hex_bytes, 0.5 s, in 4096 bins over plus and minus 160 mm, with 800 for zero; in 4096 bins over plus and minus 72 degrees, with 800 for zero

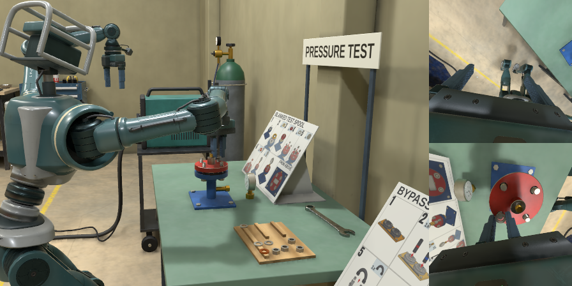R 14 341 1425, 0 100 1, -87 1 -49, 22. L -404 121 1711, 0 100 0, 65 0 -76, 110. Base. Camera 499, 0 21 98, 100 0 0

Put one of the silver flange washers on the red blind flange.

7FD80283C800800800D99800800800800800800000800800800
